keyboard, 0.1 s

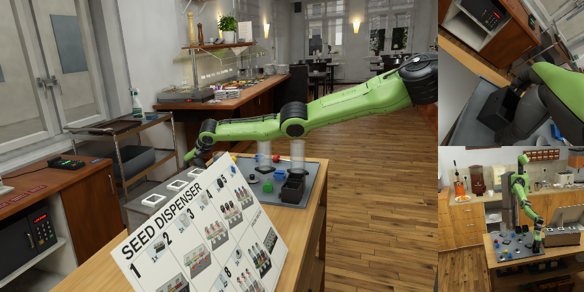R -116 466 1104, 15 97 19, -80 1 60, 72, tips 15 3 125, 24 90 126, 6 90 126, -10 40 66. Base. Camera 519, -2 30 95, 100 8 0

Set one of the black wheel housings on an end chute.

> x1
